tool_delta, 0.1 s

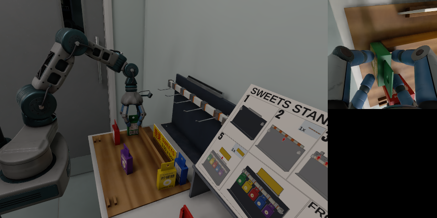R -126 481 830, 9 96 -26, -44 -20 -87, 50, tips 0 -34 158, 35 0 158, 0 35 158, -35 0 158. Base. Camera 1400, 3 43 90, 100 -7 0

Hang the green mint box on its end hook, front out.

R500500500500500500493t500504499i494500499m500495499r505500499 B500500500
